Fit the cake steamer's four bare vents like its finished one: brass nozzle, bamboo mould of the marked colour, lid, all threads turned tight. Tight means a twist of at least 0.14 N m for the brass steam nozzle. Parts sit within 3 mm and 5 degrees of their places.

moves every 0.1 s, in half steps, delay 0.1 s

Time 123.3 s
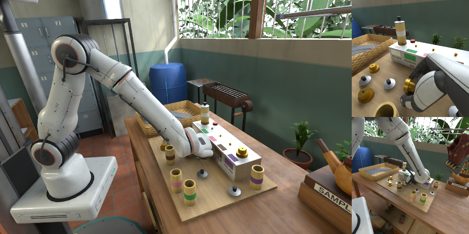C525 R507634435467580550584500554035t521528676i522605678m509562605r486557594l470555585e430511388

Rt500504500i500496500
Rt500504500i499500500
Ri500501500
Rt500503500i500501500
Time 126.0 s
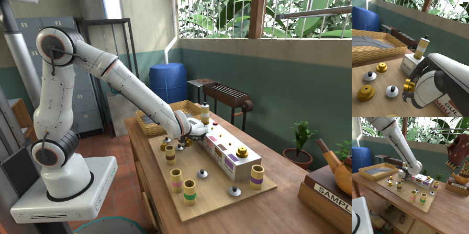C525 R506626447495594534558475578021t521540676i522600678m509563589r486560580l469559573e419506393

R486494556472456447500
R487496558468456447500
R488500560465458451500
R486504561464460456500
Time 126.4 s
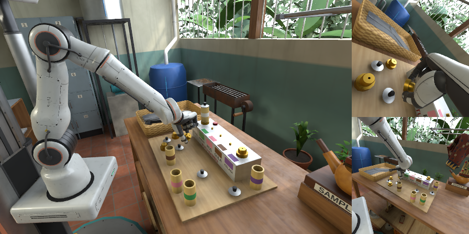C525 R505626459527595514519480596021t521539676i522600678m509564589r486560580l469559573e411503398

R489510550469468465500
R494516533480480477500
R495514516492490491500
R498506504499496498500
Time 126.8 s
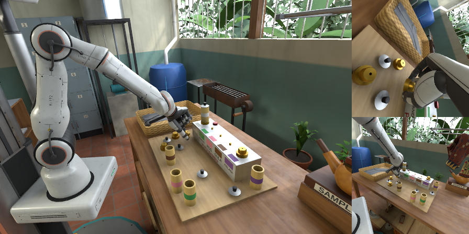C525 R505629468546589502496500600021t521540676i522600678m509564589r486560580l469559573e409503402

Rt502514496r499501499
hold
hold
R498500497
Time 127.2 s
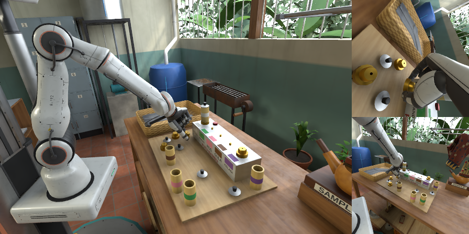C525 R505630468546589502495500600021t522540676i522600678m509564589r485561580l469560572e409503402

R498504497
R500510496
R502516495
R500516496502500499500
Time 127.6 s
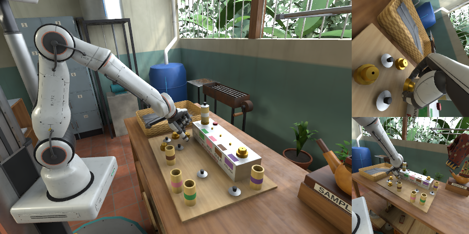C525 R505632468546589502495500600021t522540676i522600678m509564589r485561579l469560572e410504403

R498512497
R496506498
hold
hold
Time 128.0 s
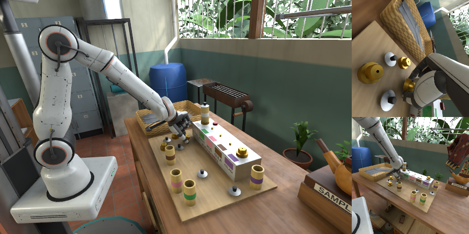C525 R505634468546589503495499600021t522540676i522600678m509564589r485561579l469560572e412504403

Rt501513497i501487497
R499498498t500506499i500494499
Rt500499500i501500500
Ri500501500
Rt500499500i500502500
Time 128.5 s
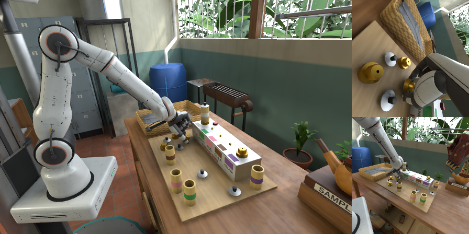C525 R505635468546589503495499600022t522539676i522601678m509564589r485561579l469560572e413504403

Rt500498500i500502500
Rt500493500i500504500m500499503r500499502l500499502
Rt499486500i500509500m500498509r500499505l501497504
Rt499487500m500497511r500498505l502496506
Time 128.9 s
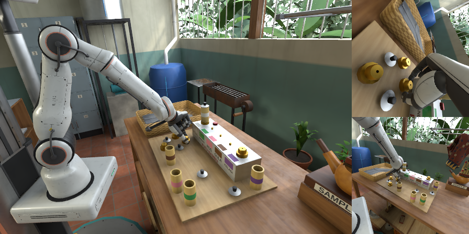C525 R505634468546589503495499600026t522536676i522604678m509564589r485560580l469559573e412504403

Ri499504500m500498510r500498509l501499505
Rm499500508l500499504
Ri500499500r500501505
Rm500501503r500500503l501500502
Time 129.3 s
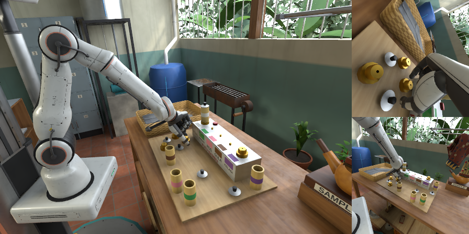C525 R505634468546589503495499600041t521523676i521611678m509561602r486557589l469556579e412504403

R499492498r500500503l501500502
R499484498l501500502
R499472498m500500501r500499502l500500503
R499460498
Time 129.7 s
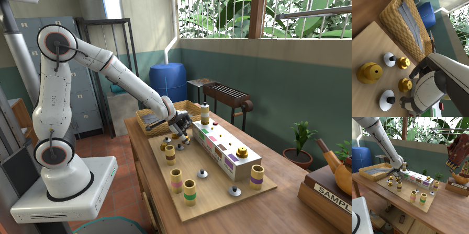C525 R505633468546589503495499600042t521523676i521610678m509562605r486558593l469556582e412504403

R499452498l501500502
R499450498
R499458498
R499468498
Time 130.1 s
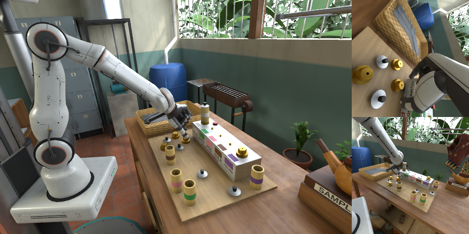C525 R505622468547588503495499600042t521523676i521610678m509562606r486557594l470556585e404502400

R499482498
hold
hold
hold
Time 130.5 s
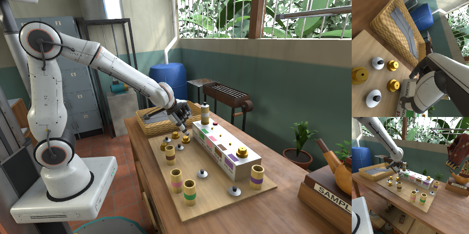C525 R505619468546589503495499600042t521523676i521610678m509562606r486557594l470556585e403502399

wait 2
Rt500495501i501507501m499500507
Rt500483502i504518502m498505531
Rt500470501i509531501m498537561
Rt500469498i506527498m499569561
Rt500478497i504518497m502580538
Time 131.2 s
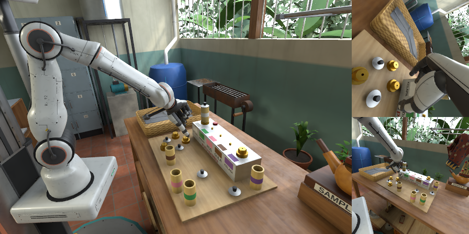C525 R505619468546589503495499600072t521506679i526630680m507568640r486557594l470556585e403502399

Ri505507498m502546511
Rt500496499m502524500
hold
hold
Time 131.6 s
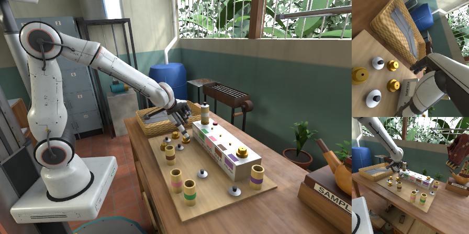C525 R505619468546589503495499600136t521484675i533647678m509643678r486557594l470556585e403502399

R499498498498498501500t500506502i500499501m500499500
R499498498498496504500t500511501i500493500m500492500
R500498500495492507500t500511501i500488500m500488500
R502498499493488508500t500512500i500488500m500488500
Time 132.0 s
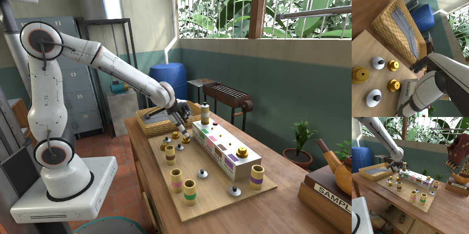C525 R505619468545589503493500600134t521490677i534644678m509646678r486557594l470556585e404502400

R502500499492484514500t500511500i500487500m500488500
R502500499491480517500t500512500i500487500m500488500
R503502501490478519500t500512500i500487500m500488500
R504502500491476521500t500512500i500487500m500488500
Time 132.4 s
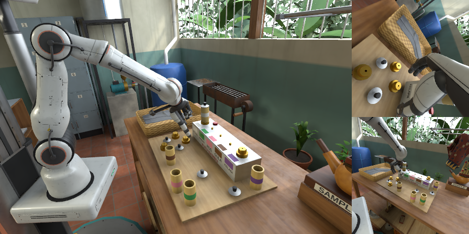C525 R505620468537593502481505598102t521505677i534627678m509630678r486557594l470556585e410503402

R503500498491476521500t500511500i500487500m500488500
R503500498491476521500t500510500i500489500m500488500
R503500501493476520500t500509500i500495500m500495500
R503502501496476521500t500502500i500497500m500495500
